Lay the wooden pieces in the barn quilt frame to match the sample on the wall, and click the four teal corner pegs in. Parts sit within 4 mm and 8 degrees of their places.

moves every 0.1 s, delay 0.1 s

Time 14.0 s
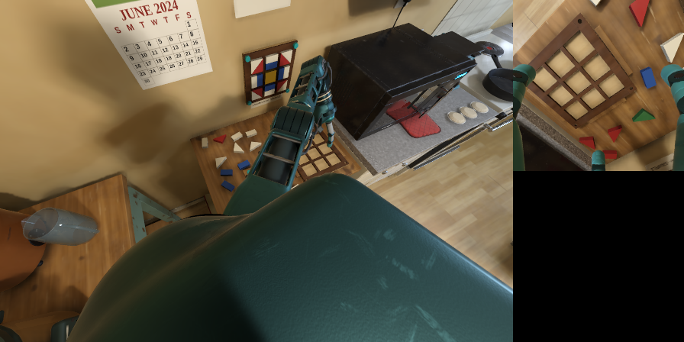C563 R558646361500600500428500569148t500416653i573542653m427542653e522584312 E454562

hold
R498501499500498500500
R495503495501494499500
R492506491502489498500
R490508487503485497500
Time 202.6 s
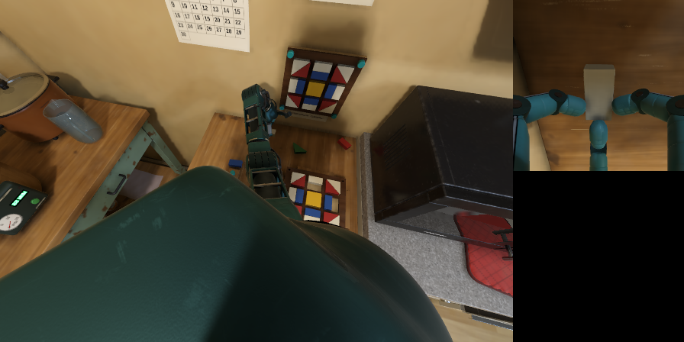C563 R512665380500600500430500428023t500476637i522512637m491505630e505612302 E554562

R500482500t500508495i488494493m498501502e500481499
R500480500i489494493e500481499
R500480500e500481499
R500481500i490494494e500481499
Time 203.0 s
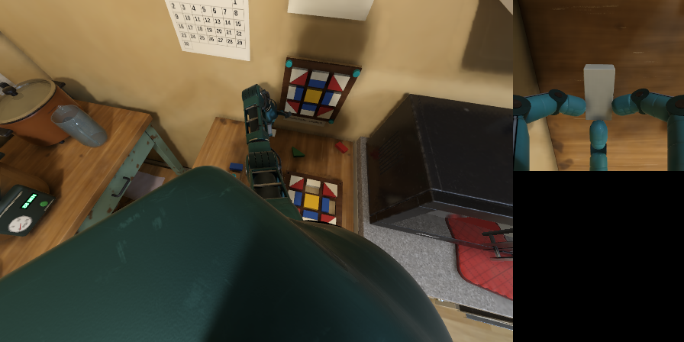C563 R512665380500600500430500428024t500476637i522512637m489506632e505612302 E554562

R500482500t500507496m499501500e500481499
R500481500e500481499
R500480500e500481499
R500481500e500481499
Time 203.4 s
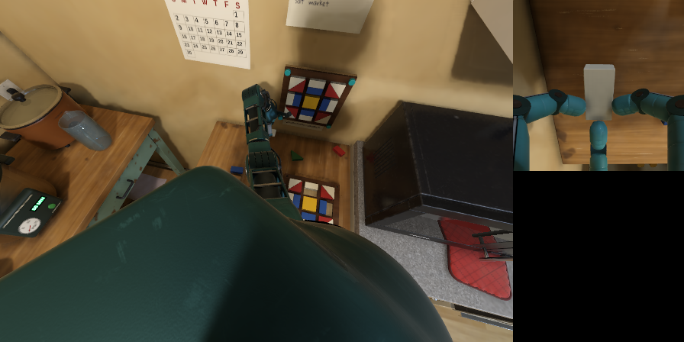C563 R512665380500600500430500428025t500476637i522512637m488507632e505612302 E554562

R500481500e500481499
R500481500e500481499
R500481500e500481499
R500484500t500508495i489494493m501499499e500481499
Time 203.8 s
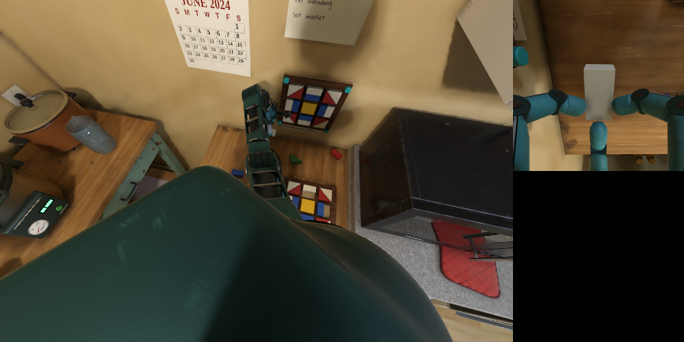C563 R512665380500600500430500428025t500476637i522512637m488507632e505612302 E554562

R500489499e500483499
Re500490499
R500499500i488494493
hold
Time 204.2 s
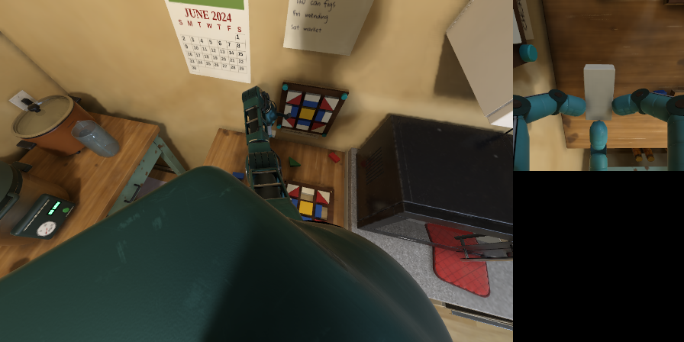C563 R512668380500600500430500428024t500476637i522512637m489506631e505614302 E554562

hold
hold
R505501493500502500500
R512504486500505500500
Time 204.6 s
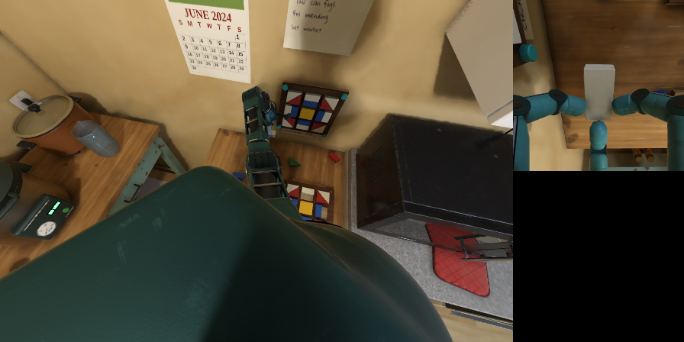C563 R512667380500600500430500429024t500476637i522512637m489506631e506614301 E554562

R519507479500509500500
R524509473500513500500
R531512465500516500500
R536515459500519500500
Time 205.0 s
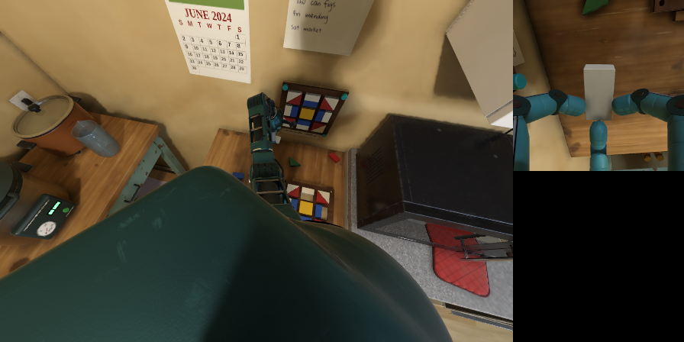C563 R520671371500600500420500440024t500476637i522512637m489506631e510624293 E554562

R540517455500522500500
R542518453499524500500
R543518452499525500500
R543518452499526500500
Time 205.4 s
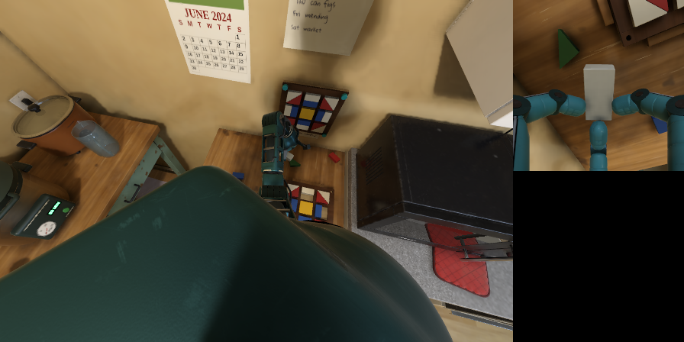C563 R537678352499600501405500468024t500476637i522512637m489506631e516634280 E554562

R543518451499527500500
R542518452499527499500
R542519452499528499500
R542520452499529500500
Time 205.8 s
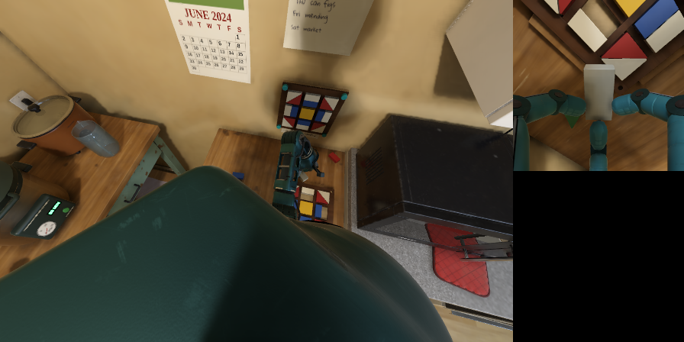C563 R554685332500600501400500506024t500476637i522512637m489506631e521640268 E554562

R542520453500530500500
R542520454500530500500
R539519457499528499500
R534518461499525500500
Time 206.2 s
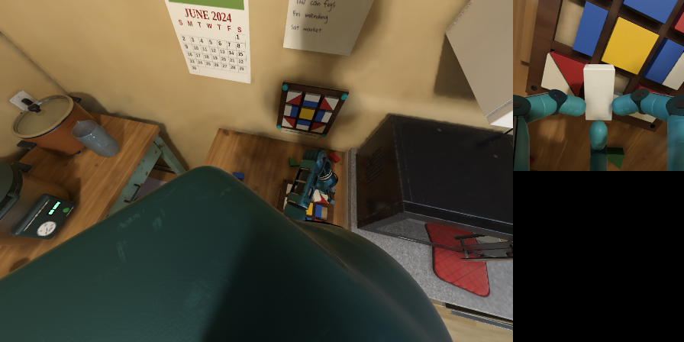C563 R572694312499600501412499548024t500476637i522512637m489506631e527642261 E554562

R525516471499519500500
R517514480499513499500
R509508490499507499500
hold
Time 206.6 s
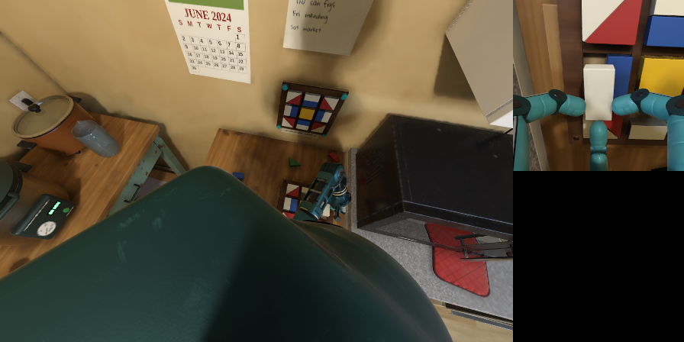C563 R581700301500600500427499568024t500476637i522512637m489506631e530642259 E554562

hold
hold
hold
R500502500504499499500
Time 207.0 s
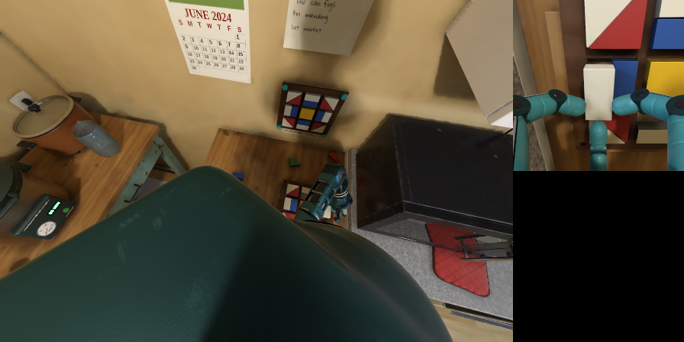C563 R582700300500600500428500569024t500476637i522512637m489506631e530642259 E554562

R501505499506498497500
R501507499505499498500
R500507500
R499507500
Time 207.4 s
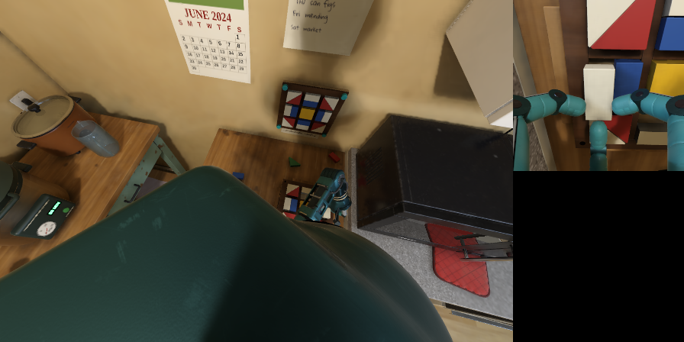C563 R582703301502600506427497568024t500476637i522512637m489506631e529643256 E554562

R498506501
R498505501
R499504500i489495493
R500502498
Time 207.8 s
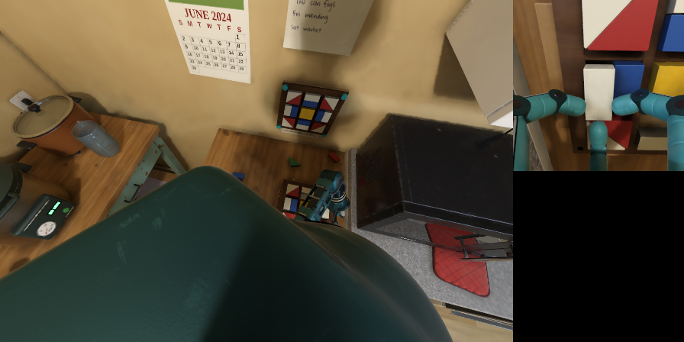C563 R581705301502600506427497568024t500476637i522512637m489506631e528644256 E554562

R500501498
R500502499497500501500
R500504501494500501500
hold
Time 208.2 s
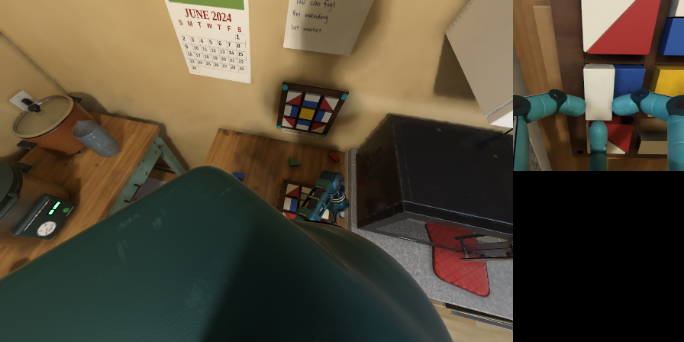C563 R582706300501600502427499568024t500476637i522512637m489506631e529643258 E554562

hold
R500500500
Ri488494493
hold
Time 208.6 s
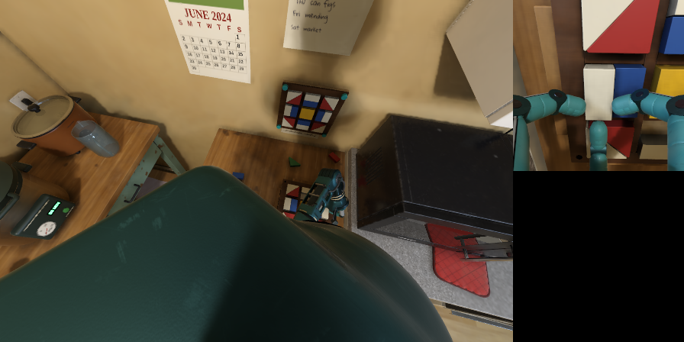C563 R582707300501600501427500568024t500476637i522512637m489506631e530643258 E554562

hold
Rt500504498i494497497
Rt500501500i499500500
Rt500499500i501500500m499501500
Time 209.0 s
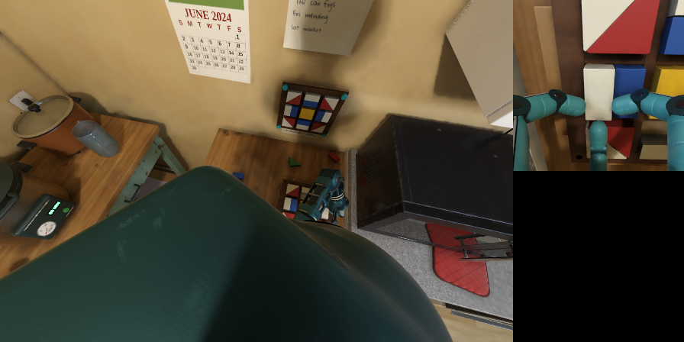C563 R582707300501600501427500568025t500476637i521512637m489506631e530643258 E554562

Rt500498500i502501500m498501500
Rt500497499i503502500m497502500
Rt500496500i503502500m497502500
Rt500496500i505503500m491505503
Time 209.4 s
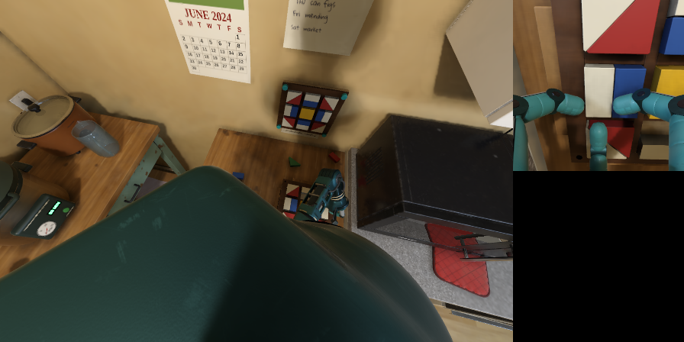C563 R582707300501600501427500568031t500472637i524514637m486508631e529643258 E554562

Ri505503500m490506504
Ri505503499m491505504
hold
Ri500500499m497502502
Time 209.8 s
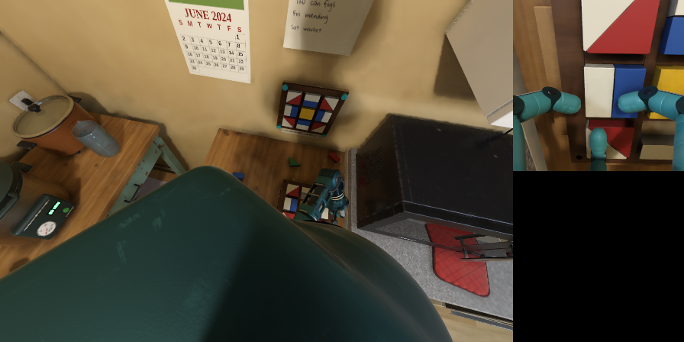C563 R582707300501600501427500568044t500470637i529517636m477514635e530643258 E554562

Rt500501500i497498500
hold
hold
R500493500t500495502i504502504m494503504
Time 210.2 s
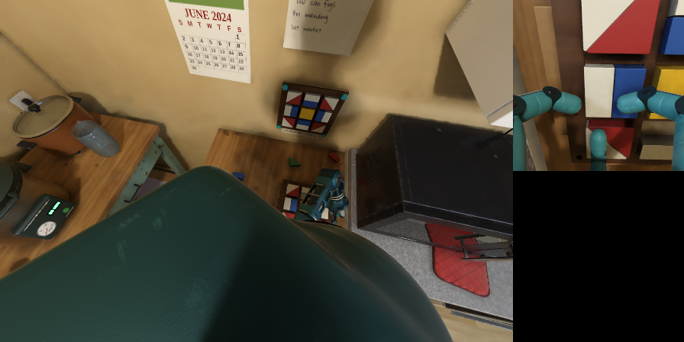C563 R582707300501600501427500568042t500471637i526515636m475514636e529643258 E554562

R497485501500498500500t500491508i509505512m490506512
R488481505500494500500t500486514i512507514m487507514
R476482510499489500500t500484512i512507510m488507510
R463485515499483500500t500487507i511507506m489507506
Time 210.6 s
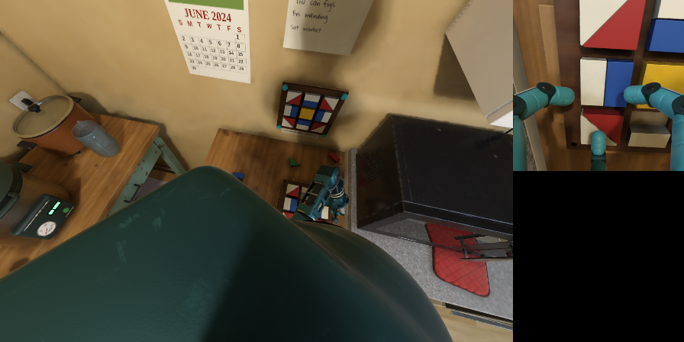C563 R576700302501600501421500562072t500456650i539522650m462522650e526644257 E554562

R454487520500478500500m492504502
R447490522500474501500
R444492524500472501500t500497500i502501500
R444495525500471501500
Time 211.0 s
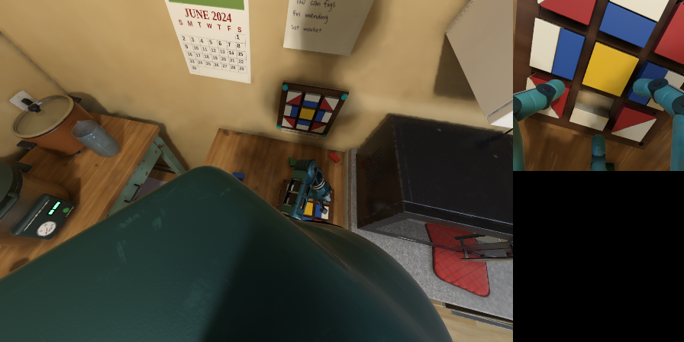C563 R556695311501600501405501530088t500448652i546526653m454526652e518646254 E554562

R444497525500471501500
R443498525500471501500
R443498525500471501500
R443499525500472501500
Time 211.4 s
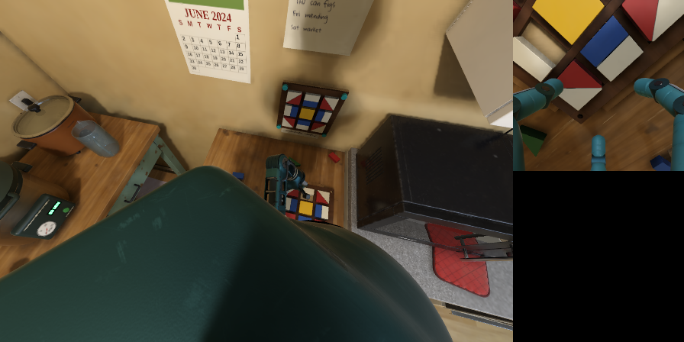C563 R532694322501600500401501488090t500447653i546527653m454527652e512646254 E554562

R443501525500472501500
R443502525500473501500
R444503525500474501500
R444504525501475501500
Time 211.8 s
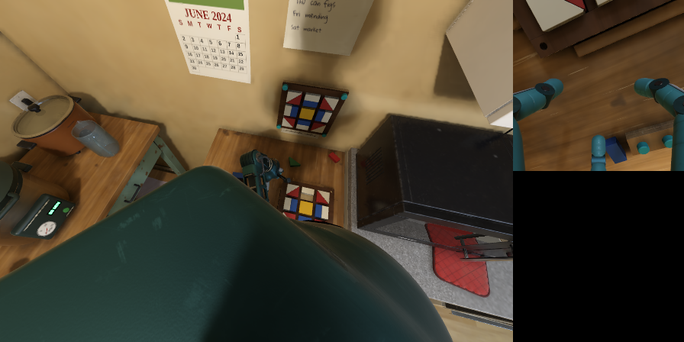C563 R508695332501600500413501451090t500447653i546527653m454527652e506644259 E554562

R444506525501476501500
R448508523500478501500
R455510520500482501500
R467513514501487501500
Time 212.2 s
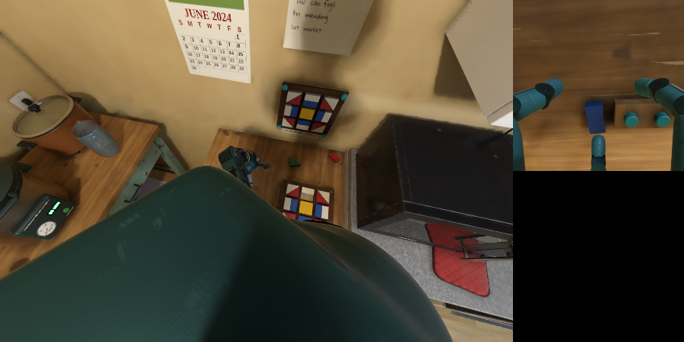C563 R487698342501600500432500426090t500447653i546527653m454527652e498640267 E554562

R479513509501492501500
R490509504
hold
R501500499500500500500
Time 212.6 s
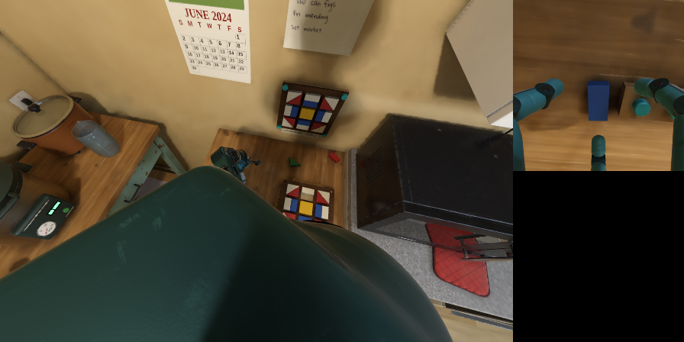C563 R481702344500600500438500422090t500447653i546527653m454527652e496639270 E554562

R501500499
R500501500
R500506500
R500511500
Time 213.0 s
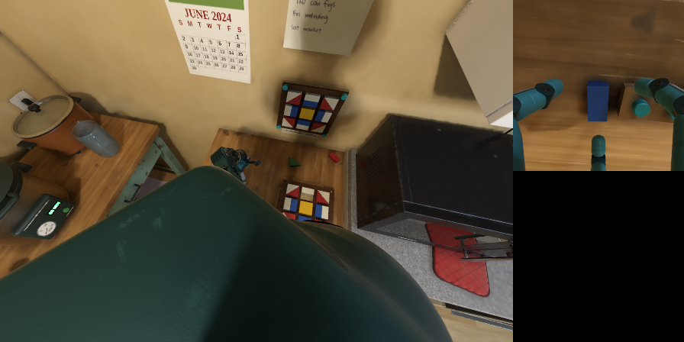C563 R481703344500600500438500422090t500447653i546527653m454527652e496639270 E554562

R501514500500501500500
R501514500
R500511501
R500506500
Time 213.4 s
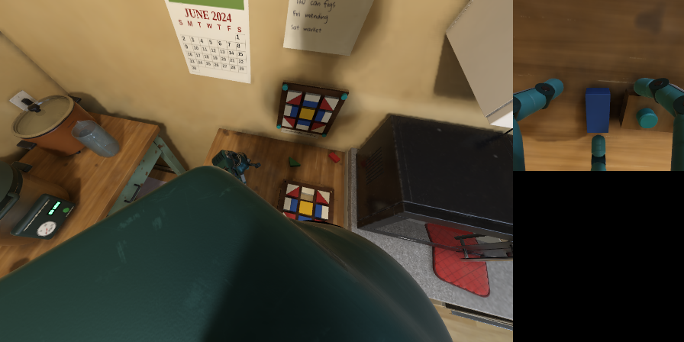C563 R481708344500600500437500422090t500447653i546527653m454527652e495638271 E554562

R500502500
hold
R500500500
hold
R500500500t500503500i498499500m503499500
R502500500t500508500i493496500m507496500
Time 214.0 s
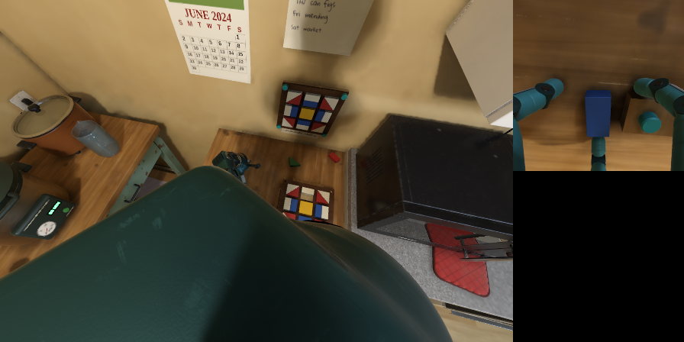C563 R481709344500600500437500422088t500448653i546526653m455526652e495638271 E554562

R505500499t500512495i490494496m510494495
R509500498t500512491i490494493m510494492
R513500498t500511487i490494488m510494488
R516500498t500512488i489494487m511494488
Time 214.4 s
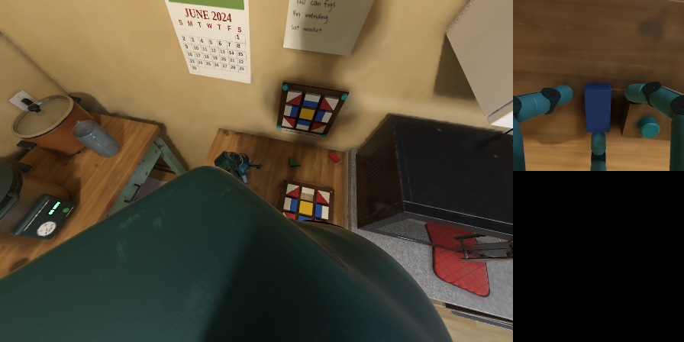C563 R484709344500600500437500422060t500462644i534519646m467519645e497639269 E554562

R518500497t500509495i496498498m503499499
R517500497t500502502i496498501m504498500
R517500497t500493505i500500497m500500497
R514501497t500496499i499499495m502499496
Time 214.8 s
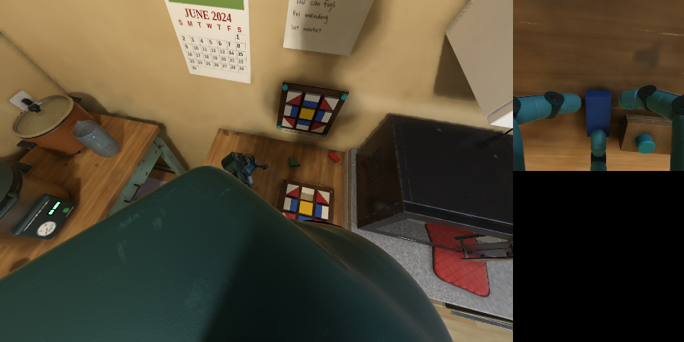C563 R491709342500600500437500422047t500468641i527516641m473516640e501641267 E554562

R511500499t500502495i500500496m501499497
R507496499t500506495i498499499m503499499
R504491500
R500485500
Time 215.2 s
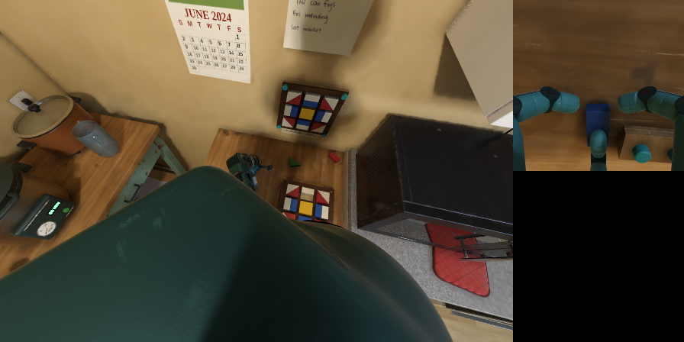C563 R495706342500600500437500422042t500471636i526515637m475514637e502642265 E554562

R496482500t500501500
R488488501i499499500
R483497503i495497497m505497497
R486507503i499500500m501500500
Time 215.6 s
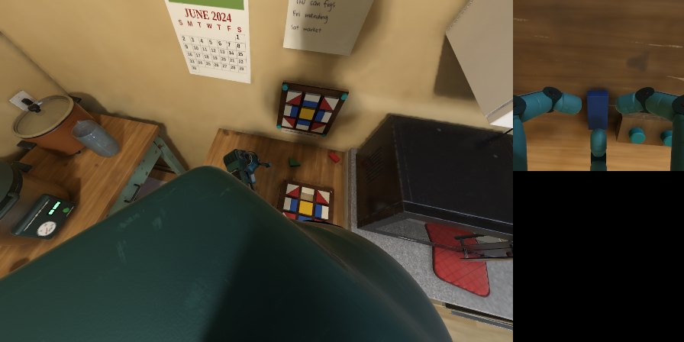C563 R490703343500600500437500422037t500471637i523513635m477513635e500641266 E554562

R493512501m499500500
R498509500
R500503500
R500500500
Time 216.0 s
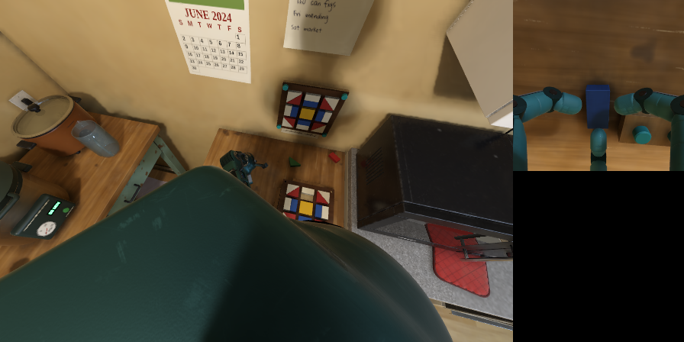C563 R489706343500600500437500422040t500471637i524514637m476514636e500640267 E554562

hold
R500499500
R499495500
R497491500
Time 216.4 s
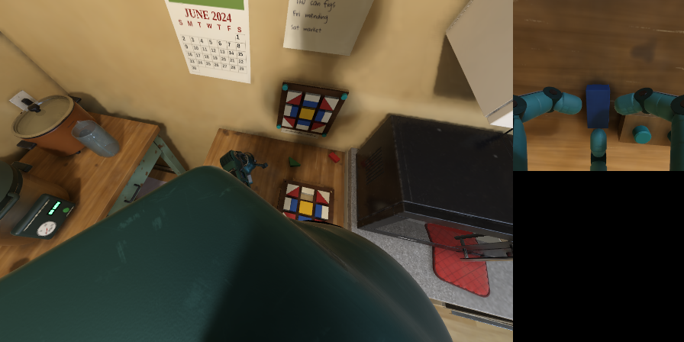C563 R489704343500600500437500422040t500471637i524514637m476514636e500640267 E554562

R488491502
R480496504
R481504503
R488511502
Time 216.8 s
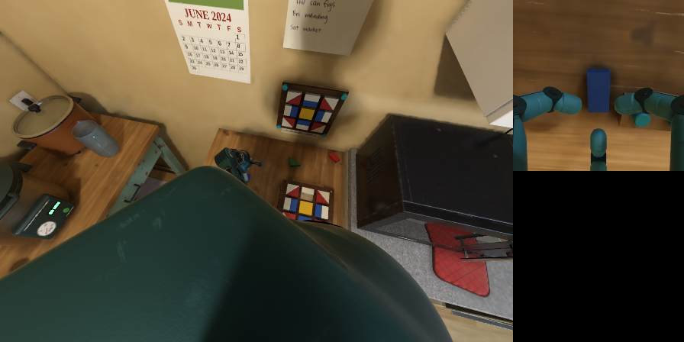C563 R482704344500600500437500422040t500471637i524514637m476514636e496639270 E554562

R495509501500500501500
hold
hold
hold
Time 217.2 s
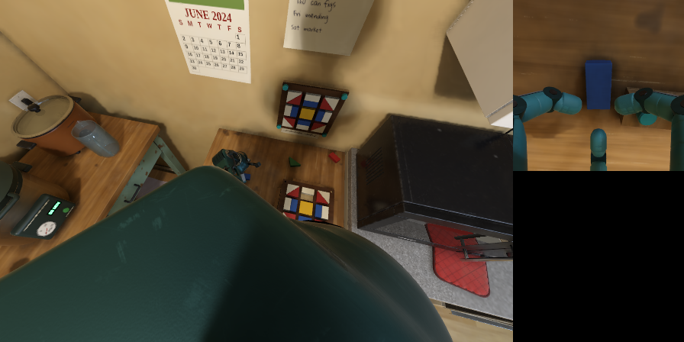C563 R481706344500600500437500422040t500471637i524514637m476514636e496638270 E554562

R500507500
R499513500
R500513500
R500509500
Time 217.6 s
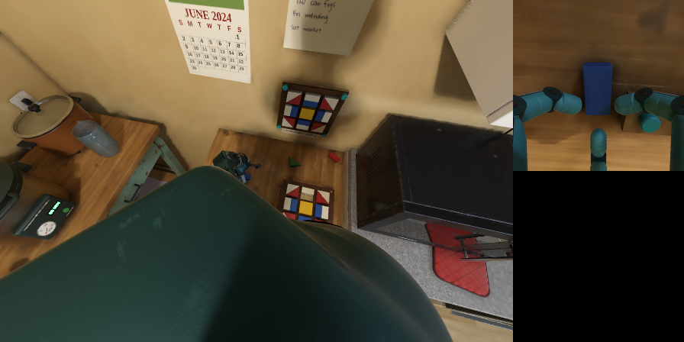C563 R481710344500600500437500422040t500471637i524514637m476514636e496638271 E554562

hold
R500501500
R500500500
hold
Rt500503500i497499500m502499500
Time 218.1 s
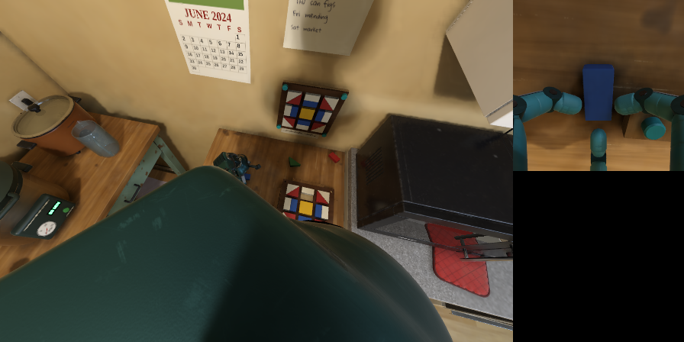C563 R481711344500600500437500422040t500471637i524514637m476514636e495638271 E554562

Rt500505500i496497500m504498500
Rt500505500
Rt500504500i495497500m504498500
Rt500498500i499500500m504498501
Rt500505496i491495494m507496496
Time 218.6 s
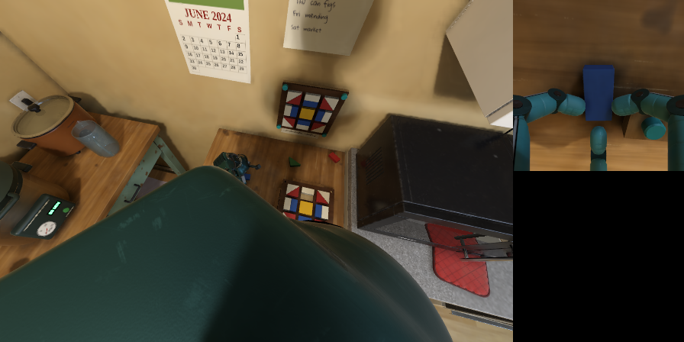C563 R481711344500600500437500422032t500475637i521512638m480512636e495638271 E554562

R500501500t500511492i484491487m514492489
Rt500517489i479488482m518490484
Ri479488483m513493490
Rt500518489i477487483m506496498
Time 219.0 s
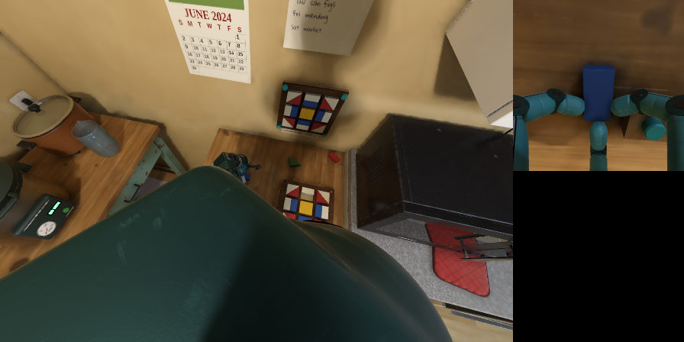C563 R481711344500600500437500422020t500475637i521512637m495503625e495638271 E554562

Rt500517490i479488485m499501505
Rt500514492i482489488m495503507
Rt500511493i486491491m493504506
R500500500t500508496i490494495m491505506
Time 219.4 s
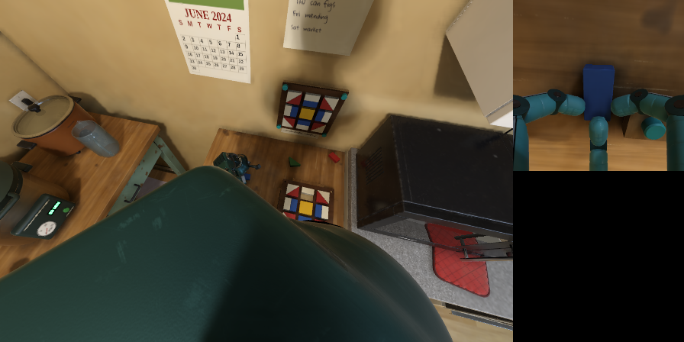C563 R481711344500600500437500422019t500475637i521512637m495503628e495638271 E554562

R500493500t500506497i492495496m491505505
R501485500t500505498i494496497m493504504
R507477498500499500500t500504498i495497497m495503503
R516474494m497502501
